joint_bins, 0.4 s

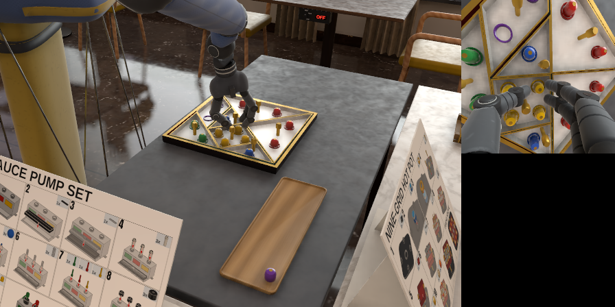R joints 78 56 -113 125 -50 -29 132, 560 -231 53, 18 18 -97, 94 26 22, 25, tips 0 -26 177, 15 22 178, -15 22 178. Torso joints 830. Base. Camera 590 -1496 737, -3 85 -53, 100 5 2

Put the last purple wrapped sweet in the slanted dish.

143 149 133 127 116 160 73 39 128 129 127 128 128 128 128 128 128 128 128 128 128
